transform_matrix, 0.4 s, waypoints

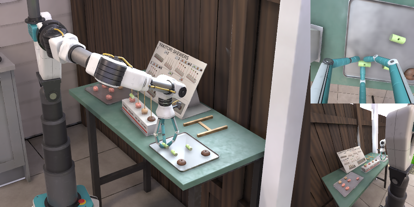R 412 -437 16, 0 -1 -100, -20 -98 1, 16, tips 0 -14 199, 9 5 199, -15 11 200. Base. Camera -357 -2137 1156, 35 82 -45, 92 -40 -1
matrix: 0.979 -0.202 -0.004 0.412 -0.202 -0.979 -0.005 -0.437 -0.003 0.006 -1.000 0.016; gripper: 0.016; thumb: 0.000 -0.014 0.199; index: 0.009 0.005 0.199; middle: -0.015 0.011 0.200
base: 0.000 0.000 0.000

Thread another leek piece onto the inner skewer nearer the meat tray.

matrix: 0.980 -0.201 -0.003 0.410 -0.201 -0.980 -0.005 -0.427 -0.002 0.006 -1.000 0.058; gripper: 0.002; thumb: 0.000 -0.008 0.198; index: 0.008 0.008 0.198; middle: -0.009 0.002 0.197
